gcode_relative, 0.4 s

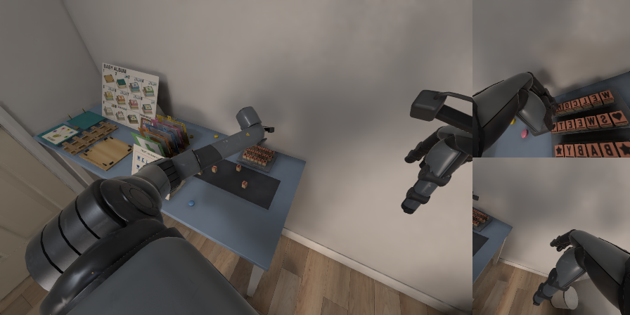R 440 -52 383, 0 0 -100, 100 0 0, 96, tips 17 -13 122, 29 106 123, 6 107 125, -18 107 121. L 653 420 58, -1 0 -100, -85 -53 1, 0, tips 23 -44 81, 24 -47 124, 6 -44 75, -13 -40 67. Camera 111 53 621, 53 45 -72, 65 -76 0

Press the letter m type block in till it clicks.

T2 G91 G1 X-1.9 Y-0.6 Z-13.4
